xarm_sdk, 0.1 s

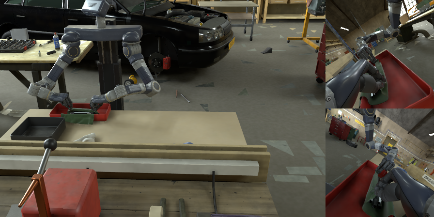R 403 -161 891, -15 41 -90, 0 91 42, 0, tips 16 40 125, 22 49 125, 6 47 126, -10 43 56, -22 42 51. L 390 -5 875, -15 -40 -90, 1 91 -41, 0, tips 15 -39 125, 26 -47 125, 6 -50 126, -10 -43 55, -22 -42 51. Base. Camera 2220 527 1744, -90 -5 -43, -5 100 -1
right.set_servo_cartesian([402.7, -160.5, 890.8, 155.2, -7.8, -176.6])
right.set_gripper_position(0)
right.move_thumb(15.6, 39.9, 125.2)
right.move_index(22.3, 49.3, 125.3)
right.move_middle(6.5, 47.2, 125.8)
right.move_ring(-10.1, 42.6, 56.1)
right.move_little(-21.8, 41.5, 51.2)
left.set_servo_cartesian([389.8, -4.6, 875.4, -155.8, -8.0, 176.1])
left.set_gripper_position(0)
left.move_thumb(15.0, -39.2, 125.3)
left.move_index(26.3, -47.2, 124.7)
left.move_middle(6.3, -49.6, 126.3)
left.move_ring(-9.8, -43.4, 55.5)
left.move_little(-21.7, -41.6, 51.2)
base.move(0.0, 0.0, 0.0)

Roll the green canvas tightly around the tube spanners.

right.set_servo_cartesian([409.3, -160.5, 891.3, 154.1, -8.1, -175.9])
right.move_thumb(18.7, 71.3, 110.0)
right.move_index(19.5, 34.9, 118.9)
right.move_middle(4.1, 33.1, 117.2)
right.move_ring(-10.7, 42.1, 56.6)
right.move_little(-21.4, 41.5, 51.2)
left.set_servo_cartesian([394.3, -4.5, 876.0, -154.8, -8.3, 175.9])
left.move_thumb(18.9, -70.8, 110.4)
left.move_index(19.9, -35.3, 119.6)
left.move_middle(4.4, -33.8, 117.2)
left.move_ring(-9.9, -43.7, 55.2)
left.move_little(-21.4, -41.6, 51.2)
base.move(-0.1, 0.0, 0.0)
